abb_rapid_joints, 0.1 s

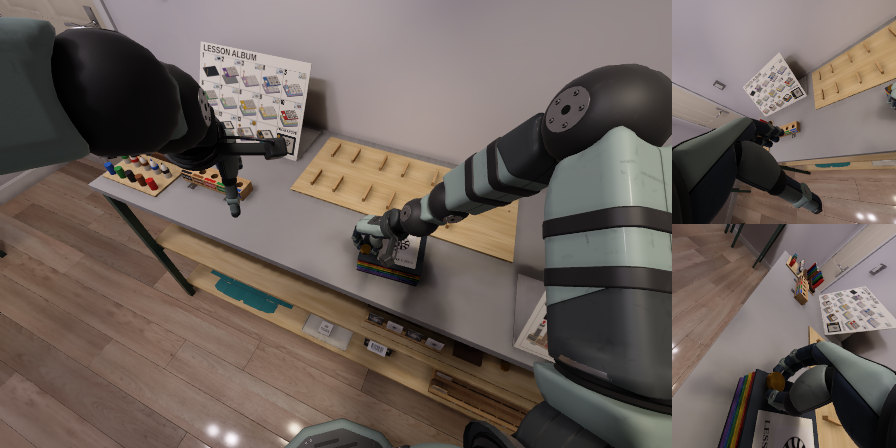R joints 127 18 6 110 -11 9 -47, 510 -173 872, -2 0 -100, 83 56 -1, 18, tips 11 24 104, 20 55 105, 6 54 105, -8 34 52. L joints 158 13 53 110 53 -19 3, 475 60 1153, 0 0 -100, -100 0 0, 81, tips 13 10 103, 18 -89 104, 3 -89 105, -11 -90 102. Torso joints 730. Base. Camera 129 -18 1458, 62 -13 -77, -21 -98 0
T_ROB_R: MoveAbsJ [127.2,18.2,6.2,110.4,-11.0,8.7,-47.5], vmax, fine, tool0;
T_ROB_R: g_MoveTo 18.4;
T_ROB_R: Set_thumb [11.2,23.6,103.8];
T_ROB_R: Set_index [20.0,55.2,105.0];
T_ROB_R: Set_middle [5.6,54.0,104.6];
T_ROB_R: Set_ring [-8.1,33.9,52.1];
T_ROB_L: MoveAbsJ [157.8,12.9,53.2,109.8,53.2,-19.0,3.2], vmax, fine, tool0;
T_ROB_L: g_MoveTo 80.6;
T_ROB_L: Set_thumb [12.6,10.3,103.3];
T_ROB_L: Set_index [17.7,-89.0,104.3];
T_ROB_L: Set_middle [3.4,-89.5,105.3];
T_ROB_L: Set_ring [-10.6,-90.1,102.1];
Set_torso [729.6];
Set_base [0.0,0.0,0.0];

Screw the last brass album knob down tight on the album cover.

T_ROB_R: MoveAbsJ [128.5,12.4,11.3,115.5,5.8,21.3,-18.3], vmax, fine, tool0;
T_ROB_R: g_MoveTo 3.6;
T_ROB_R: Set_thumb [14.6,40.1,98.9];
T_ROB_R: Set_index [18.6,45.9,101.8];
T_ROB_R: Set_middle [5.3,45.6,101.4];
T_ROB_R: Set_ring [-8.1,33.9,50.6];
Set_base [0.1,0.1,0.0];
